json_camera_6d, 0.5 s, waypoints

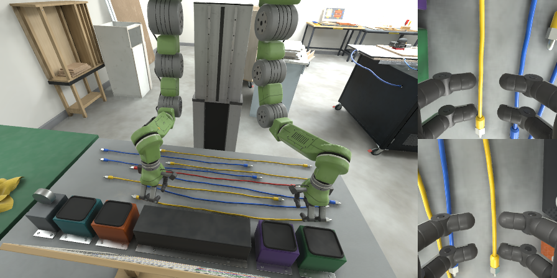R -200 212 737, -4 83 56, -24 54 -81, 22, tips 18 -19 130, 18 19 131, -18 19 130, -18 -19 131. L 344 263 695, -3 81 58, 0 -58 81, 21, tips 18 19 131, 18 -19 131, -18 -19 131, -18 19 131. Base. Camera 662, 3 -79 -61
{"right": {"position": [-0.200, 0.212, 0.737], "rotation": [0.970, 0.170, -0.176, -0.240, 0.539, -0.808], "gripper": 0.022, "thumb": [0.018, -0.019, 0.130], "index": [0.018, 0.019, 0.131], "middle": [-0.018, 0.019, 0.130], "ring": [-0.018, -0.019, 0.131]}, "left": {"position": [0.344, 0.263, 0.695], "rotation": [-0.999, -0.025, -0.023, -0.004, -0.581, 0.814], "gripper": 0.021, "thumb": [0.018, 0.019, 0.131], "index": [0.018, -0.019, 0.131], "middle": [-0.018, -0.019, 0.131], "ring": [-0.018, 0.019, 0.131]}, "base": [0.000, 0.000, 0.000]}

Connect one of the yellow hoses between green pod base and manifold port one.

{"right": {"position": [-0.259, 0.237, 0.760], "rotation": [0.970, 0.168, -0.177, -0.235, 0.461, -0.855], "gripper": 0.015, "thumb": [0.018, -0.015, 0.130], "index": [0.018, 0.015, 0.131], "middle": [-0.018, 0.015, 0.130], "ring": [-0.018, -0.015, 0.131]}, "left": {"position": [0.400, 0.300, 0.710], "rotation": [-1.000, -0.025, -0.015, 0.001, -0.535, 0.845], "gripper": 0.015, "thumb": [0.018, 0.015, 0.131], "index": [0.018, -0.015, 0.131], "middle": [-0.018, -0.015, 0.131], "ring": [-0.018, 0.015, 0.131]}, "base": [0.000, 0.000, 0.000]}
